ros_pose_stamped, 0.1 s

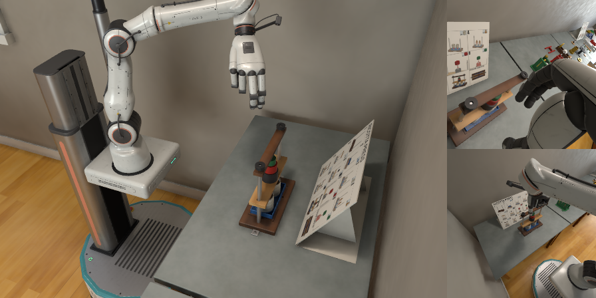R 556 88 386, 0 0 -100, 44 -90 0, 69, tips 21 21 176, 33 112 178, 9 112 178, -14 57 94, -30 55 85. Base. Camera 914 -966 1055, -32 71 -62, 92 38 -4
pose: {position: {x: 0.5561, y: 0.0884, z: 0.3855}, orientation: {x: -0.974, y: -0.225, z: -0.003, w: 0.001}}
gripper: {position: 0.0693}
thumb: {thumb_x: 0.0213, thumb_y: 0.0214, thumb_z: 0.1764}
index: {index_x: 0.0333, index_y: 0.1119, index_z: 0.1778}
middle: {middle_x: 0.0088, middle_y: 0.1120, middle_z: 0.1779}
ring: {ring_x: -0.0139, ring_y: 0.0568, ring_z: 0.0937}
little: {little_x: -0.0301, little_y: 0.0553, little_z: 0.0850}
base: {forward: 0.0000, left: 0.0000, turn_left: 0.000}

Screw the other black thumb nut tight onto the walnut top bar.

finished: true
